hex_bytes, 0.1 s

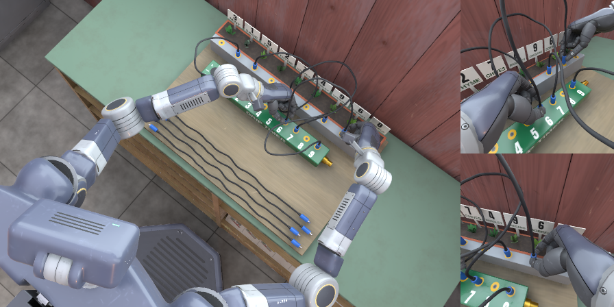R 338 1254 423, -39 84 38, 69 -1 73, 0, tips 16 37 124, 16 58 125, 6 45 62, -10 43 56, -22 42 51. L 172 1272 476, 33 85 -42, -86 8 -51, 6, tips 15 -32 124, 16 -61 125, 6 -44 74, -10 -40 66, -22 -39 59. Base. Camera 1363, 1 96 28, 100 -1 0

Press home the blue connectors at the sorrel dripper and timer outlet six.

7F37FD80F800800800FFF800800800800800800800800800800800800800800800800800800800800800F15800800800800800800800800800800800800800800800800800800
